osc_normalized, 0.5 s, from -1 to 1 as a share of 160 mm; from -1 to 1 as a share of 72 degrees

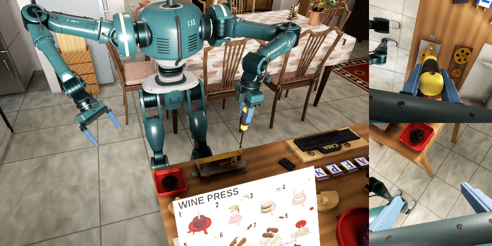R 339 -351 177, 36 37 -86, 71 -71 -1, 110. L 490 156 260, 1 -1 -100, 100 5 1, 33. Base. Camera 1154 -261 816, -76 21 -61, 28 96 -1

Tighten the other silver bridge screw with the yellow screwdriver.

[0.000, 0.000, 0.000, 0.000, 0.000, 0.000, -1.00, 0.004, 0.014, -0.001, -0.004, 0.012, 0.695, 1.00, 0.000, 0.000, 0.000]
